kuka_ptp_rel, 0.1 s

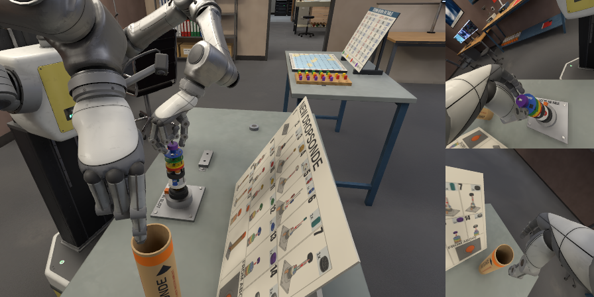R joints 125 67 -124 76 -86 70 -107, 711 -384 313, 0 0 -100, 70 -71 0, 48, tips 11 7 134, 16 95 135, 7 47 80, -11 43 71. L joints 118 34 -122 85 -5 55 82, 541 -77 208, 1 2 -100, 56 83 2, 34, tips 14 -25 134, 25 -76 135, 7 -76 135, -11 -43 71. Torso joints 595. Base. Camera 933 -574 566, -38 77 -52, 90 43 -1

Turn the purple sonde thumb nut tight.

R: GRIP(47.9)
L: PTP_REL {A1 2.11, A2 1.62, A3 -1.92, A4 5.24, A5 1.23, A6 -9.48, A7 7.52}
L: GRIP(27.3)
L: SET_thumb({thumb_x 1.0, thumb_y -2.0, thumb_z 0.0})
L: SET_index({index_x 0.0, index_y 2.0, index_z 0.0})
L: SET_middle({middle_x 0.0, middle_y 2.0, middle_z 0.0})
